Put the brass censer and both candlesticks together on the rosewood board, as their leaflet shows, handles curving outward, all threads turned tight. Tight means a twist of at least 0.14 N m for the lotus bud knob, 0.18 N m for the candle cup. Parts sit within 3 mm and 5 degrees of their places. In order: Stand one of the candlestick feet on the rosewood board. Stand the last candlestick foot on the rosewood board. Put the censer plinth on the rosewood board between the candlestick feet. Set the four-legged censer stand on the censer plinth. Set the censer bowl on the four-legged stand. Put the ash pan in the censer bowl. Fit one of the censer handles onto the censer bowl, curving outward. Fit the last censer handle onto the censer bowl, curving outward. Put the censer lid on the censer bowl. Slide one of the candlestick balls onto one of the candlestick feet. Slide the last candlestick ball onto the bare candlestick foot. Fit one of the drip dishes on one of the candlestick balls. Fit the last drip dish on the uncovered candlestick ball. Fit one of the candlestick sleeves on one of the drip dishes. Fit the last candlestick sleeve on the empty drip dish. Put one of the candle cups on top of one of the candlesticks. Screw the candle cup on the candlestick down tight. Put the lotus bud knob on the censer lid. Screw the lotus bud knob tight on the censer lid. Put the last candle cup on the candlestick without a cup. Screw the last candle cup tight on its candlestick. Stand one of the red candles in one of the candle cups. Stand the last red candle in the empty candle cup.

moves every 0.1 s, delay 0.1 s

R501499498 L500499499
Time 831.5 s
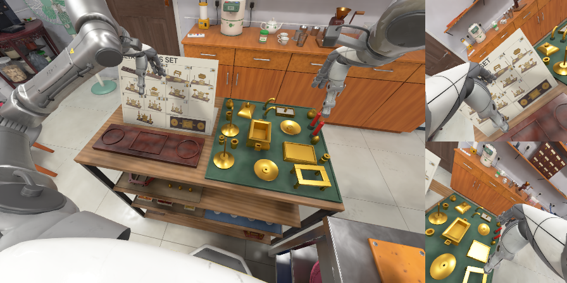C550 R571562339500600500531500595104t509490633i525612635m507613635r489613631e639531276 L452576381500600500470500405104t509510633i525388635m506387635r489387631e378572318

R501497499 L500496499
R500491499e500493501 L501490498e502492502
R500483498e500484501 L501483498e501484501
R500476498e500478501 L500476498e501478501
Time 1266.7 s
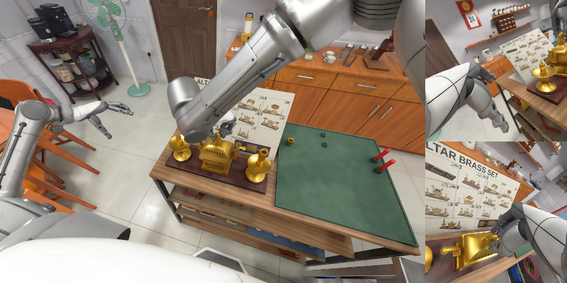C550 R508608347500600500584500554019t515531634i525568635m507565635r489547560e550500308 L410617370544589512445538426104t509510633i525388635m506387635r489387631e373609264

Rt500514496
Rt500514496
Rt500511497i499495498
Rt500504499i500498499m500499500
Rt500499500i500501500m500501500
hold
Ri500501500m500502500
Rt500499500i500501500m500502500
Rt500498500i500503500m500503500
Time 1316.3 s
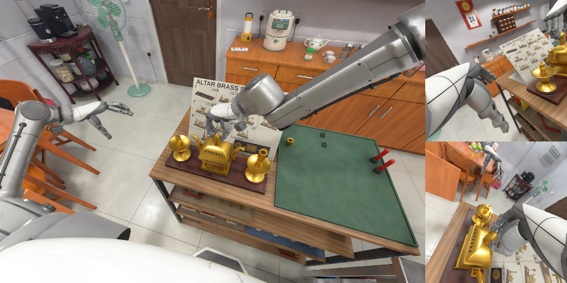C550 R508609348500600500421500561017t516534634i526571635m507564634r489543568e590503305 L410617370544589512445537426104t509510633i525388635m506387635r489387631e372609263

Rt503527490m500493497r500500497
R499502497500502500500t502527490i496483495m500498500r500501497
Rt502527489m500499500r500501497
Rt502527490i497482494r500501497
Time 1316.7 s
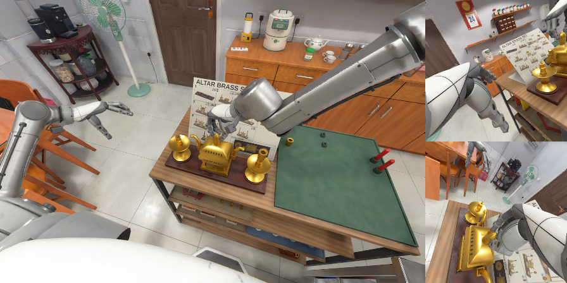C550 R508609348500600500432500574013t516535634i527571636m506559632r489544564e589502305 L410617370544589512445537426104t509510633i525388635m506387635r489387631e372609263

R499502498t501520493i497486496m500499500
Rt500507498i499495499r500500501
Rt500499500i499500500m500501500
Ri500501500
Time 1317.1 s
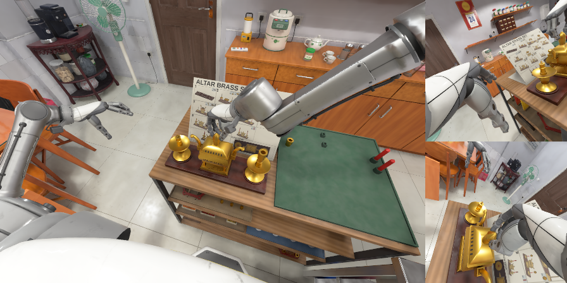C550 R508609348500600500432500574014t516535634i527571636m506559632r489544562e589502305 L410617370544589512445538426104t509510633i525388635m506387635r489387631e372609263

Rt500500499i500501500m500502500
Rt500501500i500501500
Rt500499500i500503500m500505502
Rt499495500i499505500m501513503r500499503
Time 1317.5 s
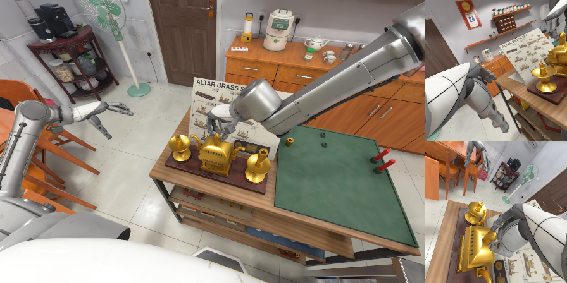C550 R508609348500600500433500574018t515532634i527573636m506559631r489544563e589502305 L410617370544589512445537426104t509510633i525388635m506387635r489387631e372609263

Rt499494500i499503500m501517504r500499505
Rt499496500i499500500m501517503r500499506
R501499499500497500500t500499500m500506501r500500505
R501499499500483500500i500498499m500499500
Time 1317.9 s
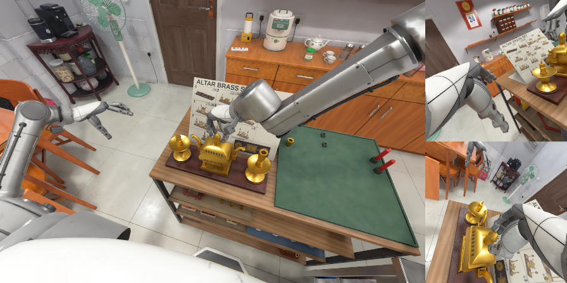C550 R508610348500600500432500574034t515527634i526576636m507577635r489543569e589503305 L410617370544589512445538426104t509510633i525388635m506387635r489387631e373609263

R500499500500468500500m500496500
R500500500500461500500i500499500
R500499499500462500500
R500499499500475500500
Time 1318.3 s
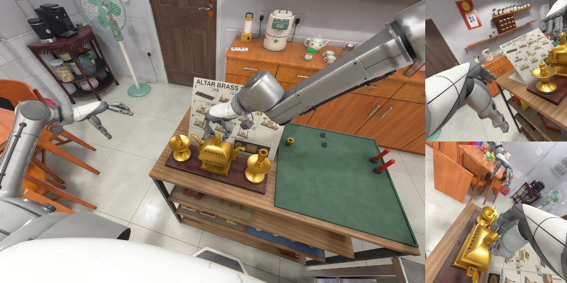C550 R507610348501600500407500537031t515527634i526575635m507574635r489543571e589503305 L410617370544589512445537426104t509510633i525388635m506387635r489387631e372609263

hold
R501499498
hold
hold
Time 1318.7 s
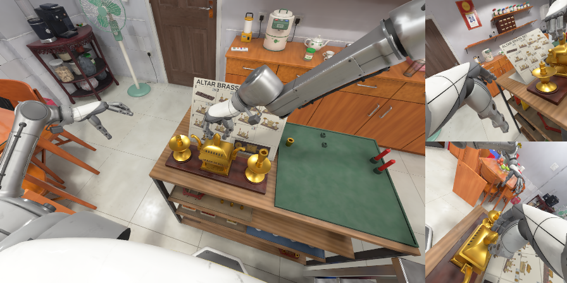C550 R507610348501600500403500523031t515527634i526574636m507574635r489543571e588504306 L410617370544589512445538426104t509510633i525388635m506387635r489387631e373609263

hold
hold
hold
R501498499t500502500i500496500m500496500
R501496499t501504501i500494500m500495500
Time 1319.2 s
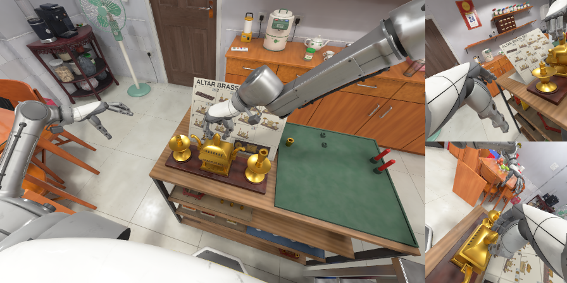C550 R507610348500600500403500523031t515527634i526574636m507574635r489543571e588504306 L410617370544589512445538426104t509510633i525388635m506387635r489387631e373609263

Ri500494500m500495500
Rt501504500i500499499m500495500
Rt501506500m500495500
Rt500501500m500495500
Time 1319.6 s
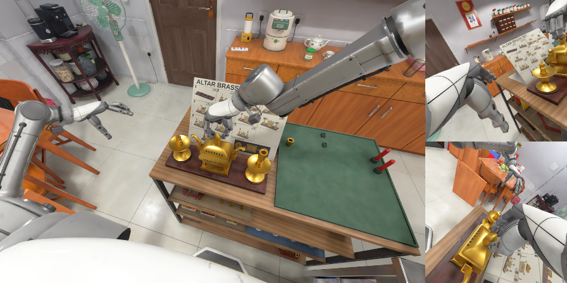C550 R507609348501600500403500523022t515531635i526571636m507567636r489543571e588503306 L410617370544589512445538426104t509510633i525388635m506387635r489387631e373609263

Rm500494500
R500500498t501508498i499497500m500497499
R500502498t502520494i499492498m500493496r500500498
R501503498500502500500t502523492i499490497m499492495r500500497
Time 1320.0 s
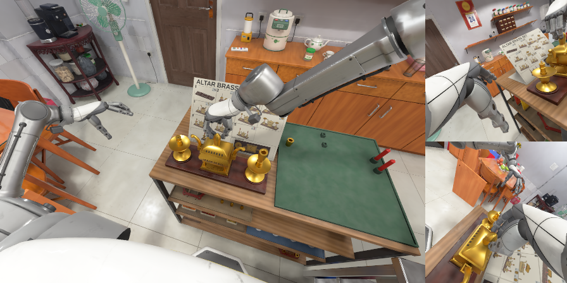C550 R507609348501600500403500523020t515531635i526571635m507564636r489543571e588503306 L410617370544589512445538426104t509510633i525388635m506387635r489387631e373609263

R501502498500514501500t503525491i499490497m499491495r500500497
R501501498500525501500t503526490i498488496m499490495r500500497
R501501497500520500500t503528489i497486496m500490495r500500497
Rt502527490i497484495m500496499r500500497
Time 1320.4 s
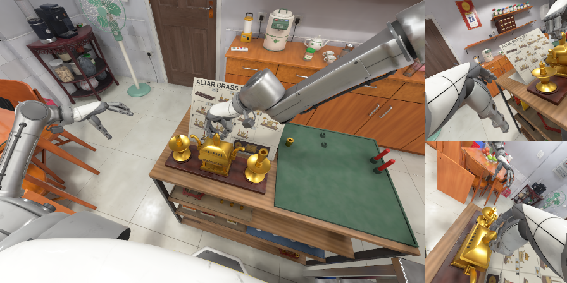C550 R508609349500600500410500544013t516536633i527572635m506558632r489543567e589503305 L410617370544589512445537426104t509510633i525388635m506387635r489387631e372609263

Rt502525490i497482494m500500501r500501497
Rt502525491m500502502r500501497
Rt501519493i497486496r500500498
Rt500506498i499495499m500501500r500499501
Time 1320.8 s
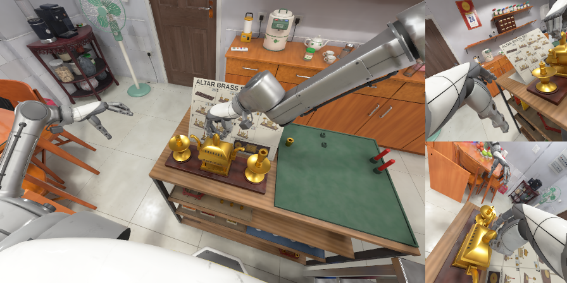C550 R508609348500600500412500547011t516537633i527572635m506556631r489544563e590503305 L410617370544589512445537426104t509510633i525388635m506387635r489387631e372609263

Rt500499500i500501500m500500499r500499502
Rm500501500
Ri500501500
Rt500500499i500501500m500503501
Rt500498499i500503500m500506501
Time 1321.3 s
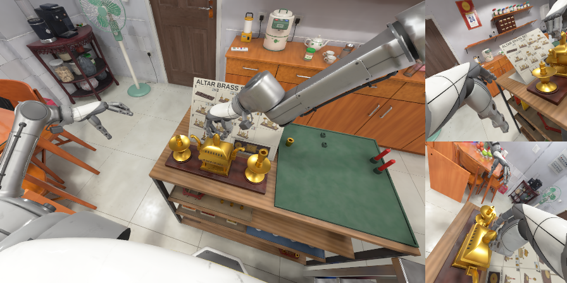C550 R508609348500600500412500547014t516534634i526574636m506555630r489543565e590503305 L410617370544589512445537426104t509510633i525388635m506387635r489387631e372609263

Rt499495500i500505500m501514503r500500502
Rt499494501i500503500m501521505r500500504
Ri499500500m501521505r500500505
Ri499498500m501512503r500500504
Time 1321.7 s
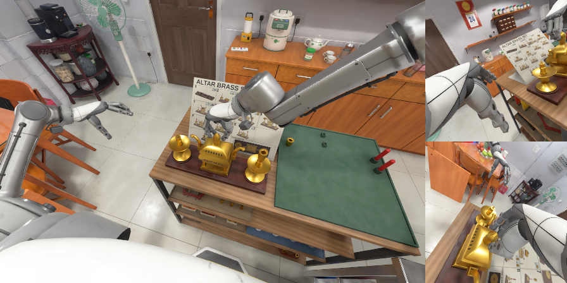C550 R508610348500600500412500547030t515528634i527578636m507572634r489543567e590503305 L410617370544589512445538426104t509510633i525388635m506387635r489387631e373609263

Ri499497500m500501501r500500503
Rm500496500
Rm500495500
hold
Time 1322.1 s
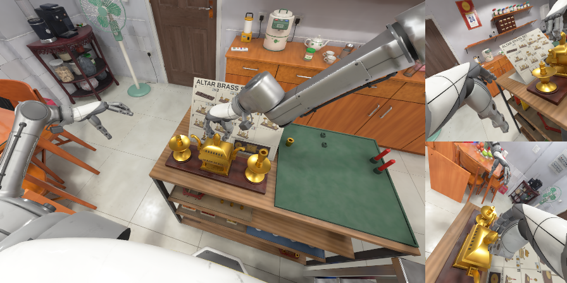C550 R508610348500600500412500547032t515527634i525575636m507576635r489543571e590504305 L410617370544589512445537426104t509510633i525388635m506387635r489387631e373609263

Rm500499500
hold
Rt500501500i500498500m500497500
R501497499t501504500i500495500m500494500
R500496499i500495500
Rt501504500i500499500m500494500
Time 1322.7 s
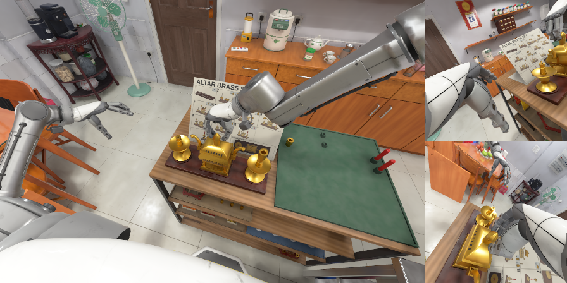C550 R508609348500600500412500547028t515528634i525573636m507571636r489543571e590503305 L410617370544589512445537426104t509510633i525388635m506387635r489387631e373609263

R501498498t501504500m500494499
Rt500499500m500494500
Rt500503499i500496499m500498499
R501500498t501512497i499491498m499494497r500501498
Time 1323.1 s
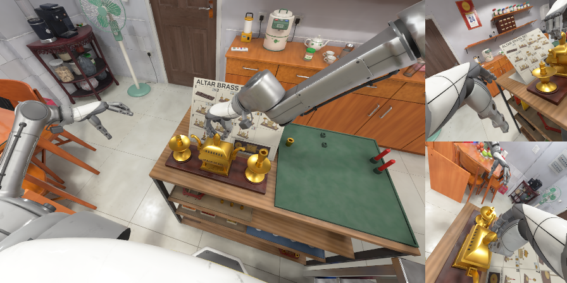C550 R508609348500600500412500547022t515530634i526572636m507565636r489543571e590503305 L410617370544589512445537426104t509510633i525388635m506387635r489387631e373609263

R501501498t502521494i499488497m499491495r500500497
R501501498t502522493i498488496m499490495r500500497
R500502498500502500500t502523492i498486496r500500497
R500503498500514500500t502525491i498484495r500500497
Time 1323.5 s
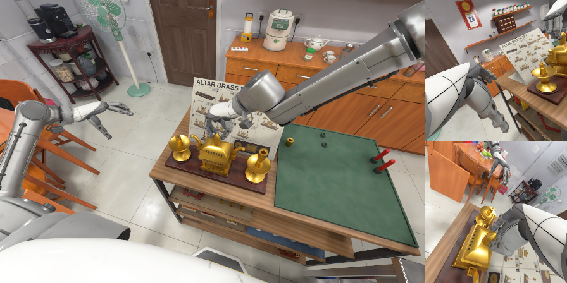C550 R508609348500600500412500547015t516534634i526571635m506560633r489543568e590503305 L410617370544589512445537426104t509510633i525388635m506387635r489387631e372609263

R501502497500525500500t502525490m500495498r500500497
R501502497500520500500t502525490i497484495m500497499r500500497
Rt502524491m501500501r500501497e496502502
R499502497500502500500t501523491i496482494r500501497
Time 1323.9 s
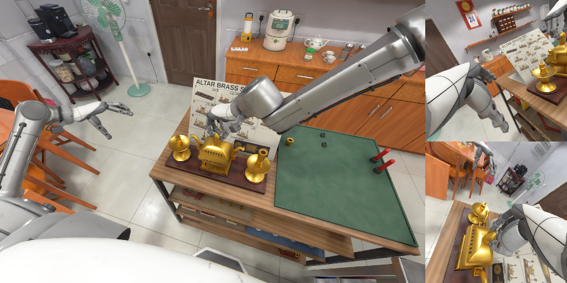C550 R508609348500600500426500567012t516535633i527571636m506557631r489544564e590503305 L410617370544589512445537426104t509510633i525388635m506387635r489387631e372609263

Rt501523491
Rt501523491r500501498
Rt501518494i497486496
Rt500506498i499495499r500500501
Rt500499500i500501500
Rm500501500
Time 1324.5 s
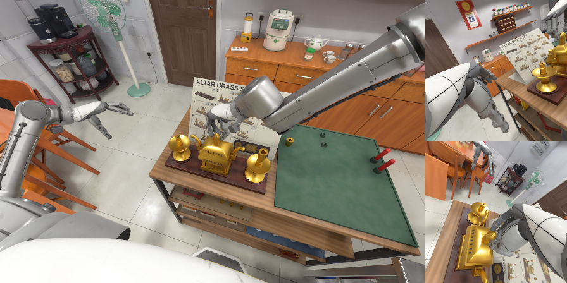C550 R508609348500600500426500568013t516535633i528571636m507557632r489545561e590503305 L410617370544589512445537426104t509510633i525388635m506387635r489387631e372609263

Ri500501500m500502500
Rt500500499i500501500m500503501
R499501497t500498500i500503500m500506502
Rt499495500i499505500m500513503r500499502
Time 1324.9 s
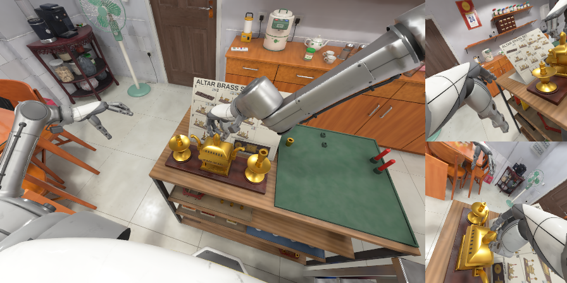C550 R508609348500600500427500568017t516532633i528573636m506557631r489545563e590503305 L410617370544589512445537426104t509510633i525388635m506387635r489387631e372609263

Rt499494501i499503500m501520504r500499505
Rt499496501i499500500m501520504r500499506
Rt500499501i499498500m500509502r500500506
Rm500499500r500500504
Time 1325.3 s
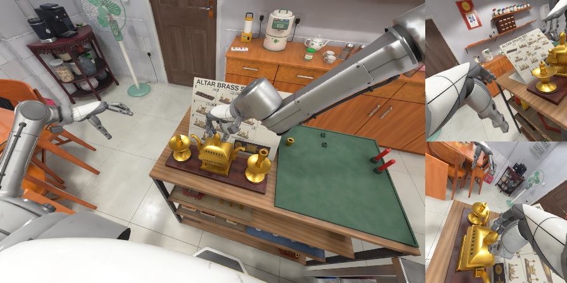C550 R508610348500600500427500568034t515526634i527576636m507578635r489544568e590503305 L410617370544589512445538426104t509510633i525388635m506387635r489387631e373609263

Rm500496500
hold
Ri500499500
Rm500499500
hold
Rt500502500i500497500m500498500
R501497498t501505500i500494500m500495500
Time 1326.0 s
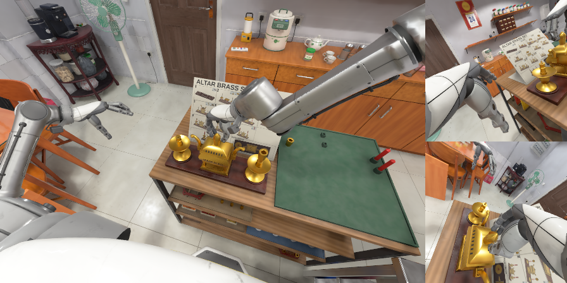C550 R508610348500600500427500568031t515527634i526574636m507574635r489544571e590503305 L410617370544589512445538426104t509510633i525388635m506387635r489387631e373609263

R501496498t501505500i500493500m500495500
Rt501505500i500498500m500495500
R501498498t500500499i499499499m500495500
Rm500495500
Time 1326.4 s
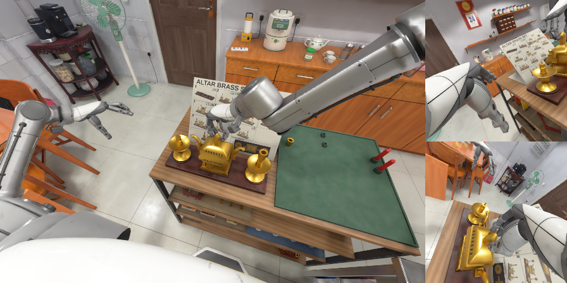C550 R508609348500600500427500568023t515531635i526571637m507569635r489544571e590502304 L410617370544589512445538426104t509510633i525388635m506387635r489387631e373609263

Rt500499500m500495500
Rt500505499i500495499m500498499
R501500498t501516496i499490497m499493496r500500498
R501502498t502521494i499488497m499492495r500500497
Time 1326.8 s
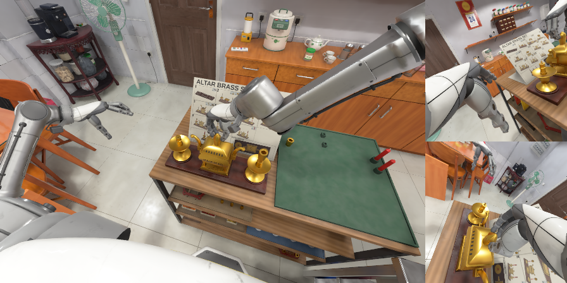C550 R508609348500600500427500568020t515531634i526570636m507565636r489544571e590502304 L410617370544589512445537426104t509510633i525388635m506387635r489387631e373609263

R501502498500502500500t502519494i498489497r500500497
R501502498500515500500t502521493i498487496m500493497r500500497
R500502498500525500500t502523492i497485495m500493497r500500497e489501504
R500502498500520500500t502526491i497484495m500492497r500500497
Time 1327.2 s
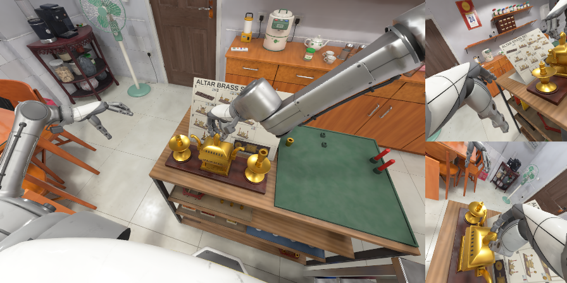C550 R508609348500600500437500578016t516534633i527570636m506561633r489544567e590503305 L410617370544589512445537426104t509510633i525388635m506387635r489387631e372609263

Rt502526490i496483494m500496498r500500497
Rt502526490i497481493m500498500r500501497
Rt502525491i497481494m500499501r500501497
R499502497t501519494i498485496
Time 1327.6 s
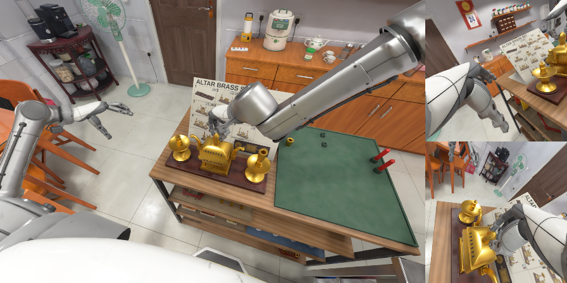C550 R508609348500600500447500584013t516535633i527570636m506558632r489544563e588502305 L410617370544589512445537426104t509510633i525388635m506387635r489387631e372609264

Rt500506499i499495499m500500499r500499501
Rt500499500i499500500r500499502
Ri499501500m500501500
Rt500500499m500502500
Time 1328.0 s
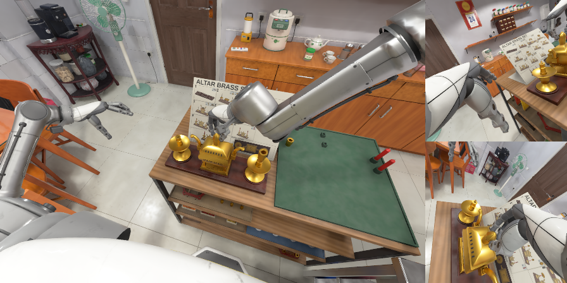C550 R508609348500600500447500585016t516533634i526572636m506558631r489544564e588502305 L410617370544589512445537426104t509510633i525388635m506387635r489387631e372609263

Rt500500499i500501499
Rt500498500i500503500m500505501
Rt499495500i500505499m500511502r500500502
Rt499494501i500503500m501516504r500500505
Rt499496501i499500500m501516504r500500506
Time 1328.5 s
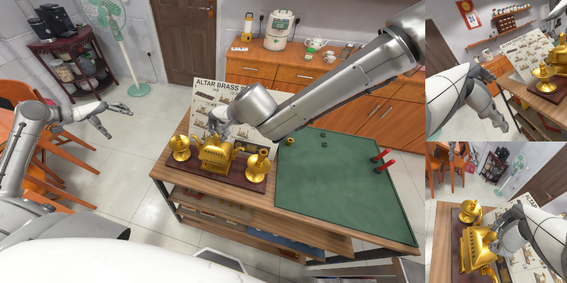C550 R508609348500600500447500585023t515530633i526575636m506563632r489544564e588502305 L410617370544589512445537426104t509510633i525388635m506387635r489387631e372609263

R501499499500498500500t500499500i499498500m501509502
R500499499500483500500t500501500m500501500r500500503
R500499500500468500500i500499500m500497500
R500499500500460501500
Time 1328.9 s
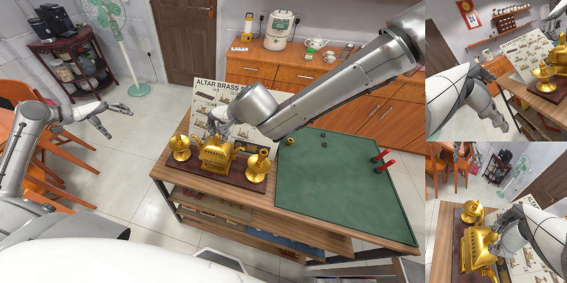C550 R508610348501600500439500579033t515527634i525575635m507577635r489544570e589503305 L410617370544589512445538426104t509510633i525388635m506387635r489387631e373609263

R500499500500461501500
R501499499500475501500
hold
hold
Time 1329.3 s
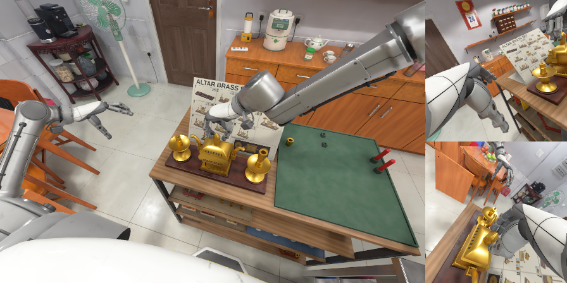C550 R507610348500600501408500540031t515527634i525574636m507574635r489544571e590504305 L410617370544589512445537426104t509510633i525388635m506387635r489387631e372609263

R501499499500500500500
hold
hold
R500498498t500501500i500498500m500498500
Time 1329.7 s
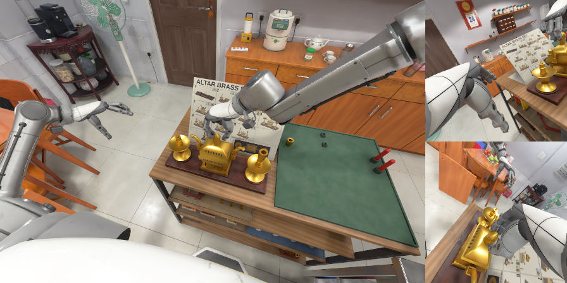C550 R508609348500600500408500539031t515527634i525574636m507574635r489544571e590504305 L410617370544589512445538426104t509510633i525388635m506387635r489387631e372609263

R500496498t501504500i500495500m500495500
Ri500495500m500495500
R501498498t501504500i500499500m500495500
Rt501503501m500495500
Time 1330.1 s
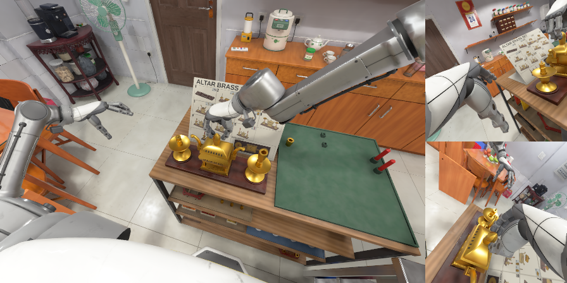C550 R507609348500600500408500539025t515530634i526572636m507570635r489544571e590503305 L410617370544589512445538426104t509510633i525388635m506387635r489387631e373609263

Rt500499500m500495500
Rt500501500i500497500m500499500
R501501498t501511497i499492498m500495497r500500499
R501502498t502521493i498488496m499490495r500500497
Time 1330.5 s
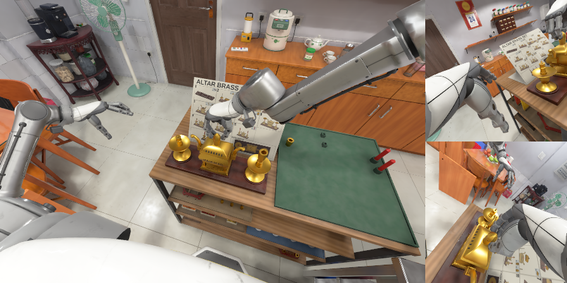C550 R507609348500600500408500539022t515531634i526572636m507567636r489544571e590503305 L410617370544589512445537426104t509510633i525388635m506387635r489387631e373609263

R501502498500502500500t502526491i498486495m499488494
R502502498500515500500t503527490i498485495m499488494r500500497
R502502498500526500500t502526490m500489495r500500497
R501502497500520500500t502526490i497484495m500494498r500500497e499501501
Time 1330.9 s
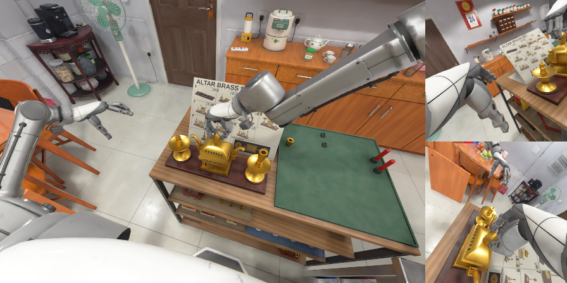C550 R508609348500600500414500551016t516534633i526571635m506561632r489544568e590503305 L410617370544589512445537426104t509510633i525388635m506387635r489387631e372609263

Rt502525491m500497500r500500497
Rt502524491i497483495r500501497
Rt502525491r500501497
Rt502525490r500501497
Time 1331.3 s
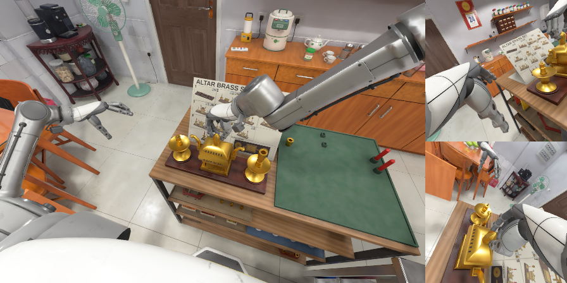C550 R508609348500600500421500561015t516535633i527571636m506560633r489544564e590503305 L410617370544589512445537426104t509510633i525388635m506387635r489387631e372609263

Rt502525490
R499502497500503500500t501525490r500501498
R499502497500514500500t501524491i496482494
R500502496500524500500t501524491r499502499
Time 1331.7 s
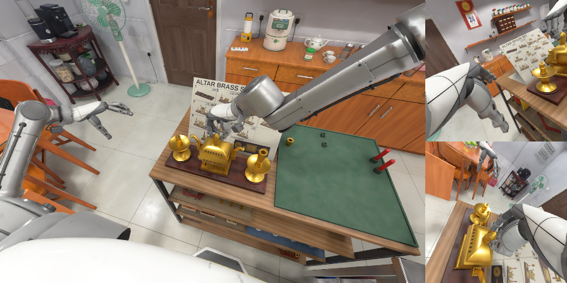C550 R508609348500600501423500564014t516535633i527571636m506560633r489545561e590503305 L410617370544589512445537426104t509510633i525388635m506387635r489387631e372609263

R500502496500519500500t501524491m500499500
Rt501524491
Rt501522491i498481493
Rt500522491
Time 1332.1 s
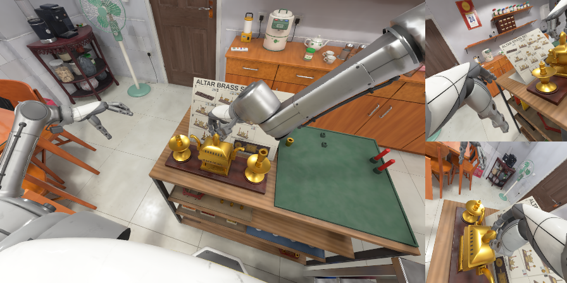C550 R508609348501600500438500579012t516537633i526571636m506559633r488547560e589503305 L410617370544589512445537426104t509510633i525388635m506387635r489387631e372609263

Rt500517494i498485495
Rt500506499i498495499
Rt500499500i499500500
Ri499501500m500501500
Rt500500499i500501500m500502500
Ri500501500
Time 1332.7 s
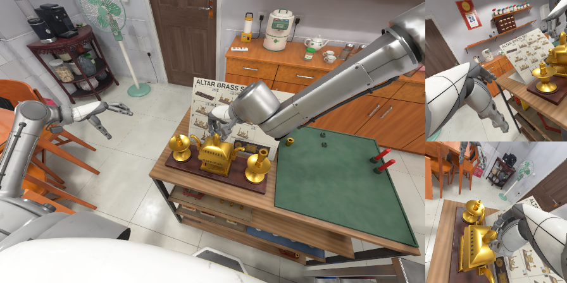C550 R508610348501600500438500579016t516534633i525573636m506558632r488547560e589503305 L410617370544589512445537426104t509510633i525388635m506387635r489387631e372609263

Rt500499500i500503500m500504501
Rt499495501i500504500m500511502r500498503
Rt499493501m501515502r501497507
Ri500500499m501515502r501497507
